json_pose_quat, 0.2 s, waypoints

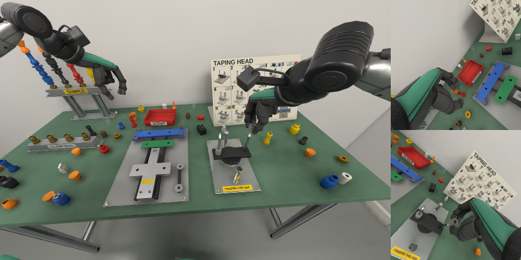R 477 -76 163, 0 0 -100, 97 25 0, 13, tips 15 33 124, 23 61 125, 6 60 125, -10 43 56, -22 42 51. L 525 382 216, -2 1 -100, -99 17 2, 30, tips 15 -25 124, 24 -69 126, 6 -69 125, -10 -40 66, -22 -39 59. Base. Head 12 31. Camera 165 19 405, 74 18 -65, 20 -98 -4
{"right": {"position": [0.477, -0.076, 0.163], "rotation": [0.002, -0.611, -0.792, 0.001], "gripper": 0.013, "thumb": [0.015, 0.033, 0.124], "index": [0.023, 0.061, 0.125], "middle": [0.006, 0.060, 0.125], "ring": [-0.010, 0.043, 0.056], "little": [-0.022, 0.042, 0.051]}, "left": {"position": [0.525, 0.382, 0.216], "rotation": [0.001, 0.644, -0.765, -0.010], "gripper": 0.030, "thumb": [0.015, -0.025, 0.124], "index": [0.024, -0.069, 0.126], "middle": [0.006, -0.069, 0.125], "ring": [-0.010, -0.040, 0.066], "little": [-0.022, -0.039, 0.059]}, "base": [0.000, 0.000, 0.000], "head": [0.208, 0.540]}

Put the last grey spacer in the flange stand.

{"right": {"position": [0.477, -0.076, 0.157], "gripper": 0.000, "thumb": [0.016, 0.039, 0.123], "index": [0.023, 0.057, 0.124], "middle": [0.006, 0.058, 0.124], "ring": [-0.011, 0.042, 0.056], "little": [-0.021, 0.042, 0.051]}, "left": {"index": [0.023, -0.070, 0.126], "middle": [0.006, -0.070, 0.125]}}
